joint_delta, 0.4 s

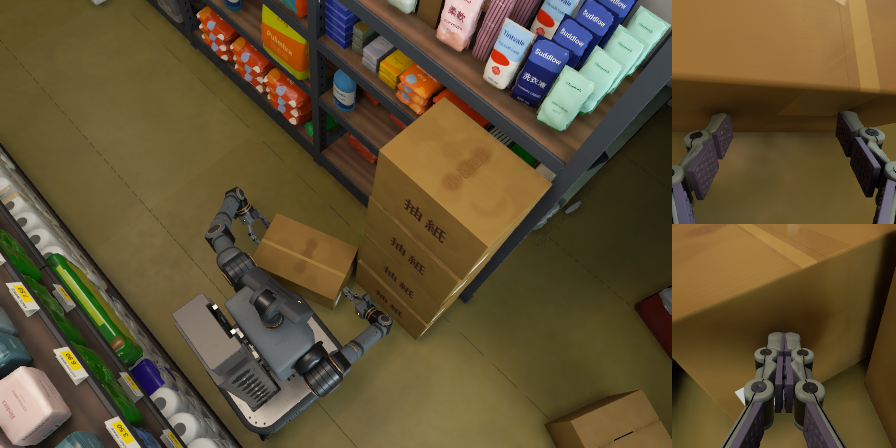R joints 10 -6 53 68 -80 75, 412 52 133, -4 95 -32, 98 -2 -18, 0. L joints 0 49 38 95 -90 -112, 290 491 129, 7 -69 -72, -87 -40 30, 83. Torso joints 146. Camera -51 -390 2277, 27 31 -91, 77 -63 1

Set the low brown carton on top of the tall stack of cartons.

R547493392573534284500 L495496517507512520500
